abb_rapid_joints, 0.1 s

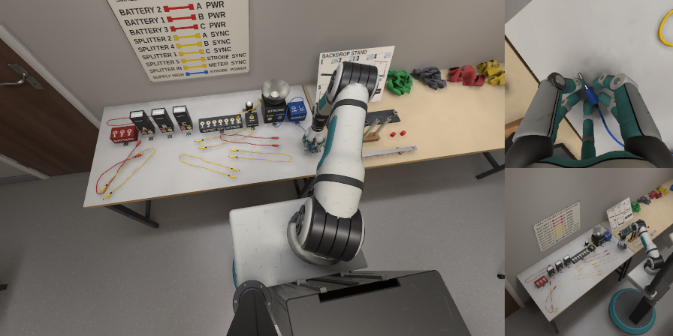R joints 24 70 81 -9 37 -25, 542 -242 778, -16 -3 -99, 98 14 -16, 31, tips 0 -23 146, 22 -7 146, 14 19 147, -15 18 147, -22 -7 147. Torso joints 816. Base. Camera 4 175 1741, 44 -7 -90, -17 -99 0
MoveAbsJ [24.3,70.5,81.1,-8.7,36.6,-25.1], vmax, fine, tool0;
g_MoveTo 31.3;
Set_thumb [0.0,-23.2,146.3];
Set_index [22.5,-7.5,146.2];
Set_middle [14.2,19.1,146.6];
Set_ring [-15.3,18.4,146.8];
Set_little [-22.1,-6.9,146.7];
Set_torso [815.6];
Set_base [0.0,0.0,0.0];

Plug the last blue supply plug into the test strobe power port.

MoveAbsJ [23.5,70.0,82.7,-10.9,34.8,-32.6], vmax, fine, tool0;
g_MoveTo 30.5;
Set_thumb [0.0,-23.4,146.8];
Set_index [22.3,-7.5,146.2];
Set_middle [13.7,18.5,146.7];
Set_ring [-13.5,19.1,146.9];
Set_little [-21.9,-6.9,146.7];
Set_base [0.0,-0.1,0.0];
